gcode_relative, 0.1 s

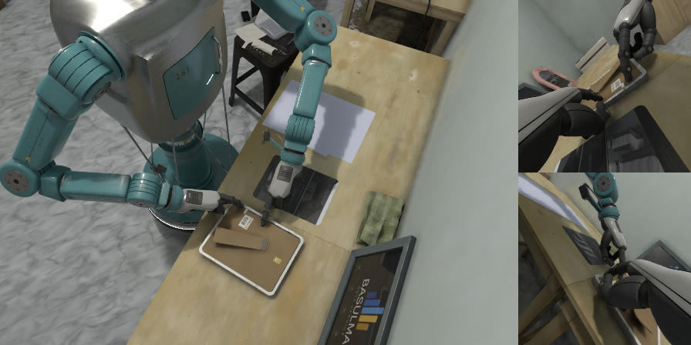R 369 -221 6, 25 16 -96, 81 51 29, 0, tips 33 78 94, 28 110 121, 6 40 64. L 484 -115 -3, 7 -24 -97, -28 93 -25, 0, tips 33 -78 94, 30 -120 117, 6 -40 64. Camera 683 -482 942, -27 40 -88, 83 56 -1

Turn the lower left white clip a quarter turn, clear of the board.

T2 G91 G1 X-0.2 Y0.0 Z-1.7
T2 M100 (index) 0.1 1.3 0.5
